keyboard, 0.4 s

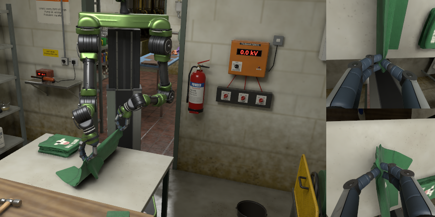R -362 787 1414, -23 97 4, -93 -23 30, 0, tips 0 -10 145, 12 6 147, -12 7 147. L -236 787 1816, -21 98 7, -93 -22 30, 0, tips 0 9 145, 12 -5 147, -12 -5 146. Base. Camera 1768, 1 33 94, 100 -4 0

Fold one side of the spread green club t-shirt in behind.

R> d21 f16 s6 k1 j3 x1 L> d19 f16 s6 i1 j2
